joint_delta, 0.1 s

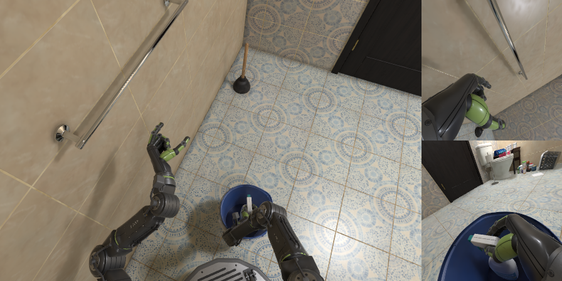R joints 54 13 -138 69 -143 90 53, 413 -294 271, 73 -30 -61, -38 -92 0, 18, tips 14 30 124, 23 62 125, 5 63 125, -10 43 56, -22 42 51. L joints 72 16 -51 109 5 -73 140, 585 -33 934, 61 -79 0, -79 -61 -1, 57, tips 15 2 124, 15 -96 125, 6 -44 74, -10 -40 66, -21 -39 59. Torso joints 71. Camera 149 1 1668, 44 -16 -88, -37 -93 -2

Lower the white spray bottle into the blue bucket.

R485502516484485498491485t507534485i497481493m500483492r500500500l500500500 L499501500501499501501499t500500499i500501500m500500500l500500500
